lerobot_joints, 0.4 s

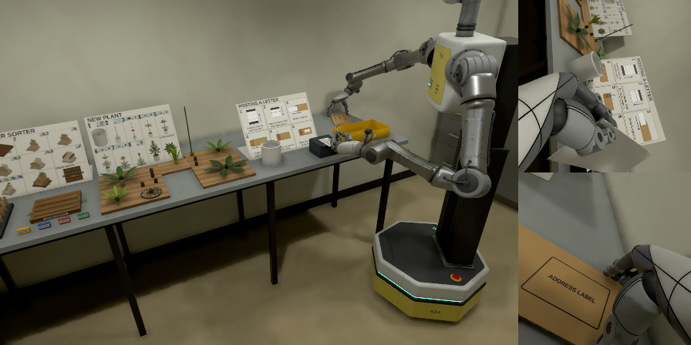R joints 9 75 -28 63 121 -40 -49, 490 -714 776, 0 12 -99, 98 19 2, 104, tips 8 -14 131, 25 111 135, 6 113 135, -11 111 131. L joints -3 32 -35 123 27 -15 107, 511 72 943, 18 -97 13, -94 -13 32, 0, tips 18 -45 133, 25 -59 134, 7 -58 134, -11 -70 130. Torso joints 760. Base. Camera 579 1543 1530, 18 -86 -47, -98 -18 -5
{"right_j1.pos": 9.5, "right_j2.pos": 74.9, "right_j3.pos": -27.8, "right_j4.pos": 63.0, "right_j5.pos": 120.6, "right_j6.pos": -40.3, "right_j7.pos": -49.3, "right_grip.pos": 100, "right_thumb_x.pos": 8.3, "right_thumb_y.pos": -13.7, "right_thumb_z.pos": 131.4, "right_index_x.pos": 24.7, "right_index_y.pos": 110.8, "right_index_z.pos": 135.3, "right_middle_x.pos": 6.3, "right_middle_y.pos": 112.9, "right_middle_z.pos": 134.7, "right_ring_x.pos": -11.1, "right_ring_y.pos": 110.6, "right_ring_z.pos": 130.6, "left_j1.pos": -3.4, "left_j2.pos": 31.9, "left_j3.pos": -34.7, "left_j4.pos": 123.0, "left_j5.pos": 27.1, "left_j6.pos": -15.0, "left_j7.pos": 106.6, "left_grip.pos": 0, "left_thumb_x.pos": 17.7, "left_thumb_y.pos": -44.6, "left_thumb_z.pos": 132.6, "left_index_x.pos": 25.4, "left_index_y.pos": -58.6, "left_index_z.pos": 134.3, "left_middle_x.pos": 6.5, "left_middle_y.pos": -58.1, "left_middle_z.pos": 133.6, "left_ring_x.pos": -10.6, "left_ring_y.pos": -70.4, "left_ring_z.pos": 130.3, "t1.pos": 760.1, "forward.pos": 0.0, "left.pos": 0.0, "turn_left.pos": 0.0}

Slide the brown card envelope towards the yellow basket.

{"right_j1.pos": 11.1, "right_j2.pos": 73.1, "right_j3.pos": -26.6, "right_j4.pos": 58.9, "right_j5.pos": 120.7, "right_j6.pos": -45.8, "right_j7.pos": -54.5, "right_grip.pos": 91, "right_thumb_x.pos": 6.5, "right_thumb_y.pos": -3.7, "right_thumb_z.pos": 133.3, "right_index_x.pos": 24.5, "right_index_y.pos": 103.4, "right_index_z.pos": 137.4, "right_middle_x.pos": 6.5, "right_middle_y.pos": 111.8, "right_middle_z.pos": 134.9, "right_ring_x.pos": -11.2, "right_ring_y.pos": 106.4, "right_ring_z.pos": 132.2, "left_j1.pos": -3.3, "left_j2.pos": 31.8, "left_j3.pos": -34.7, "left_j4.pos": 123.0, "left_j5.pos": 27.1, "left_j6.pos": -15.1, "left_j7.pos": 106.6, "left_grip.pos": 0, "left_thumb_x.pos": 20.9, "left_thumb_y.pos": -59.2, "left_thumb_z.pos": 126.9, "left_index_x.pos": 23.2, "left_index_y.pos": -48.3, "left_index_z.pos": 130.0, "left_middle_x.pos": 6.0, "left_middle_y.pos": -50.9, "left_middle_z.pos": 129.8, "left_ring_x.pos": -11.1, "left_ring_y.pos": -70.9, "left_ring_z.pos": 129.9, "t1.pos": 759.8, "forward.pos": -0.2, "left.pos": -0.1, "turn_left.pos": 0.0}
